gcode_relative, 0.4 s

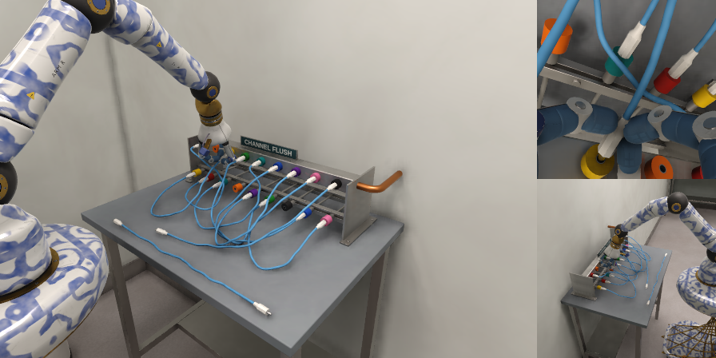R 651 101 119, 33 20 -92, 0 98 21, 6, tips 0 -16 134, 4 4 132, -9 8 131. Base. Camera -45 -648 511, 71 58 -41, 63 -78 0

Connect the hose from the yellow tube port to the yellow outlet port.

G91 G1 X0.9 Y-0.4 Z6.3 A0.0 B0.0 C0.0 S0.0
M100 (thumb) 0.0 1.7 -1.5
M100 (index) -1.7 -0.9 -1.5
M100 (middle) 2.1 -1.8 -1.1
